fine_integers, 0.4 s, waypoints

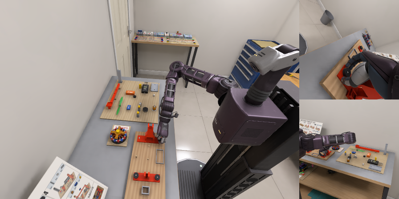R 380 -34 892, 26 4 -96, -12 99 0, 29, tips 12 19 104, 20 60 105, 6 60 105, -8 34 55, -18 33 50. Base. Camera 441 433 1614, 3 -75 -66, -100 -7 4
38049,-3421,89229,-1759,28662,295,2860,1245,1868,10438,1976,5976,10525,552,6001,10529,-847,3383,5523,-1802,3270,4984,0,0,0

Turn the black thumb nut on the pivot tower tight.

38457,-2635,89213,-4818,27943,735,2874,1255,1822,10466,2025,5945,10555,547,6010,10512,-856,3398,5492,-1775,3307,4990,-4,3,-3
